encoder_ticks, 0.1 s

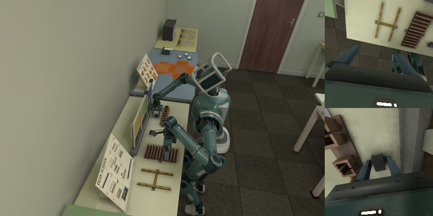R joints 75 52 -107 85 -98 61 -54, 467 -322 16, 0 0 -100, 100 1 0, 45. L joints 107 98 -77 125 106 -115 30, 269 420 353, 0 0 -100, 0 -100 0, 110. Torso joints 378. Base. Camera 192 1373 1342, 11 -81 -58, -98 -17 5
2898,2642,834,3019,934,2738,1432,45,3261,3163,1166,3470,3250,742,2392,110,378,0,0,2048

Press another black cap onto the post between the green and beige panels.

2898,2642,834,3019,934,2738,1432,5,3260,3163,1166,3470,3250,742,2392,110,378,0,0,2048
